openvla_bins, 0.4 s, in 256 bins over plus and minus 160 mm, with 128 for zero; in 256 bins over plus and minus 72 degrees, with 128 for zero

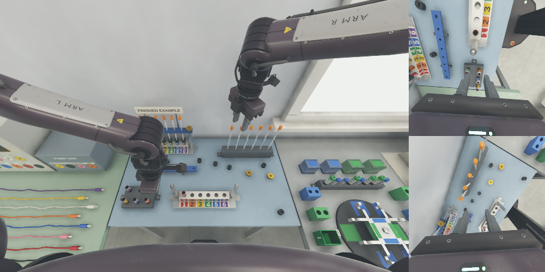R 125 -45 567, -1 61 79, 50 69 -53, 38. L -174 177 573, -16 60 78, -1 79 -61, 32. Base. Head 0 52. Camera 1583, 0 -61 -79

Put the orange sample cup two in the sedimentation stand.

127 128 128 128 128 128 88 87 166 165 128 139 119 73 128 128 128 128 128
